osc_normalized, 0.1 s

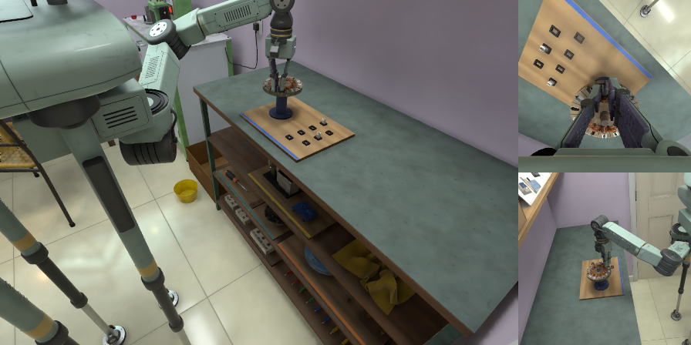R 684 57 154, 0 0 -100, -58 81 0, 12. Base. Camera 103 -601 545, 45 59 -67, 80 -60 0

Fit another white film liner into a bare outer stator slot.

[0.000, 0.000, 0.000, 0.000, 0.000, 0.000, 0.85, 0.000, 0.000, 0.000]
